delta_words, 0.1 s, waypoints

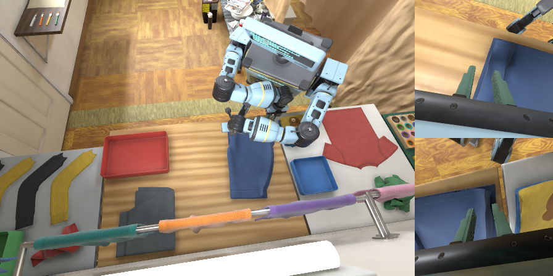R 395 986 615, -1 100 -1, 99 1 14, 30. L 145 990 537, -6 93 37, 99 0 14, 31. Base. Camera 1835, 2 90 43, 100 -2 0

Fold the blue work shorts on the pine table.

R left 17 up 23 near 3 tipleft 2 open 4 L right 6 up 24 near 21 tipnear 3 cw 4 B500500500
